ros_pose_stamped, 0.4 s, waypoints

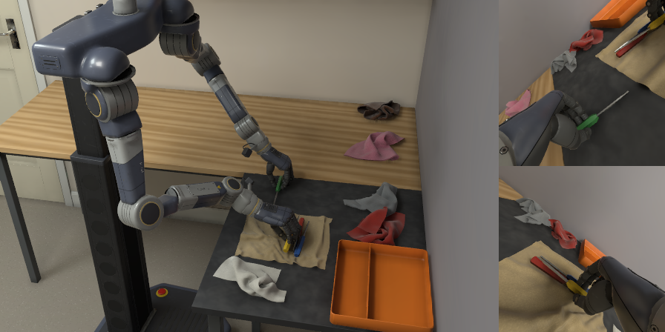R 483 7 32, 38 2 -92, 92 6 38, 13, tips 15 32 124, 20 60 125, 4 59 125, -13 57 121, -27 56 109. L 380 288 15, 3 -1 -100, -100 -1 -3, 13, tips 16 -31 124, 22 -59 125, 4 -58 125, -13 -57 122, -28 -55 109. Base. Camera 761 -1295 1129, -25 81 -54, 96 29 -1
right_pose: {position: {x: 0.4831, y: 0.0072, z: 0.0316}, orientation: {x: 0.670, y: 0.717, z: 0.140, w: 0.134}}
right_gripper: {position: 0.0125}
right_thumb: {thumb_x: 0.0151, thumb_y: 0.0316, thumb_z: 0.1243}
right_index: {index_x: 0.0201, index_y: 0.0596, index_z: 0.1253}
right_middle: {middle_x: 0.0043, middle_y: 0.0586, middle_z: 0.1254}
right_ring: {ring_x: -0.0131, ring_y: 0.0569, ring_z: 0.1212}
right_little: {little_x: -0.0273, little_y: 0.0559, little_z: 0.1093}
left_pose: {position: {x: 0.3801, y: 0.2883, z: 0.0154}, orientation: {x: -0.710, y: 0.704, z: -0.014, w: 0.010}}
left_gripper: {position: 0.0126}
left_thumb: {thumb_x: 0.0163, thumb_y: -0.0310, thumb_z: 0.1244}
left_index: {index_x: 0.0216, index_y: -0.0589, index_z: 0.1254}
left_middle: {middle_x: 0.0045, middle_y: -0.0584, middle_z: 0.1251}
left_ring: {ring_x: -0.0126, ring_y: -0.0566, ring_z: 0.1219}
left_little: {little_x: -0.0278, little_y: -0.0548, little_z: 0.1087}
base: {forward: 0.0000, left: 0.0000, turn_left: 0.000}

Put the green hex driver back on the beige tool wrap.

right_pose: {position: {x: 0.4831, y: 0.0080, z: 0.0289}, orientation: {x: 0.661, y: 0.725, z: 0.143, w: 0.128}}
right_gripper: {position: 0.0000}
right_thumb: {thumb_x: 0.0152, thumb_y: 0.0506, thumb_z: 0.1183}
right_index: {index_x: 0.0202, index_y: 0.0492, index_z: 0.1218}
right_middle: {middle_x: 0.0041, middle_y: 0.0534, middle_z: 0.1230}
right_ring: {ring_x: -0.0129, ring_y: 0.0558, ring_z: 0.1211}
left_pose: {position: {x: 0.3800, y: 0.2883, z: 0.0147}, orientation: {x: -0.710, y: 0.704, z: -0.013, w: 0.010}}
left_gripper: {position: 0.0000}
left_thumb: {thumb_x: 0.0167, thumb_y: -0.0487, thumb_z: 0.1187}
left_index: {index_x: 0.0208, index_y: -0.0484, index_z: 0.1216}
left_middle: {middle_x: 0.0047, middle_y: -0.0538, middle_z: 0.1224}
left_ring: {ring_x: -0.0123, ring_y: -0.0540, ring_z: 0.1210}
left_little: {little_x: -0.0278, little_y: -0.0547, little_z: 0.1087}
